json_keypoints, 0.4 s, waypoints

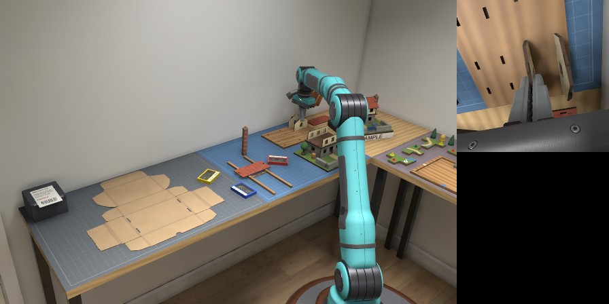R 806 -451 67, 0 0 -100, 100 0 0, 3. Base. Camera -553 1078 942, 69 -55 -47, -61 -79 3
{"arm": {"points": [806.0, -451.5, 186.8, 794.5, -451.1, 66.8, 817.3, -451.1, 66.8]}, "base": [0.0, 0.0, 0.000]}

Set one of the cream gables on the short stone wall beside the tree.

{"arm": {"points": [802.2, -445.2, 215.9, 792.1, -445.1, 95.9, 812.2, -445.2, 95.9]}, "base": [0.0, -0.3, 0.000]}
